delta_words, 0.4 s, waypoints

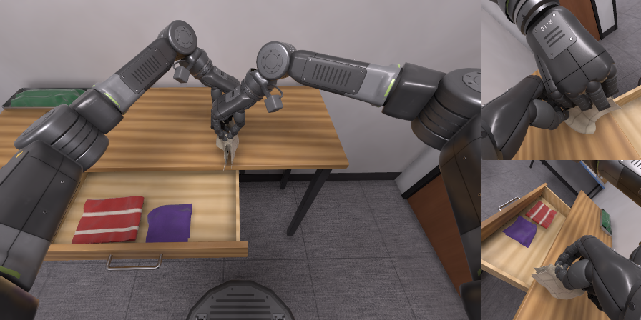R -30 413 400, -1 100 0, -100 -1 -4, 0, tips 15 45 121, 19 58 125, 4 56 125, -13 52 123, -28 53 109. L -35 411 482, 1 100 -6, -100 1 -3, 0, tips 16 -37 124, 21 -51 126, 4 -49 125, -12 -47 122, -28 -49 110. Base. Head 0 50. Camera 1378, 0 79 61, 100 0 0

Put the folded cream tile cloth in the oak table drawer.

R right 68 down 12 near 145 tipnear 1 cw 2t503520490i500483493m501492496r500499500l500500500 L right 70 down 13 near 146 cw 1t503468484i498520491m501508496r500500500l500500500 B500500500
